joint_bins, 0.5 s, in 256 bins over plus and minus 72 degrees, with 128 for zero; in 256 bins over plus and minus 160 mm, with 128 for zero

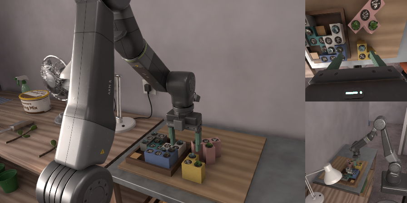R joints 7 31 102 0 47 1, 460 -115 120, 0 0 -100, -14 -99 0, 85. Torso joints 480. Camera -231 -343 567, 84 41 -36, 41 -91 -9

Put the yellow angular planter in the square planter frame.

137 127 132 128 125 119 196 128
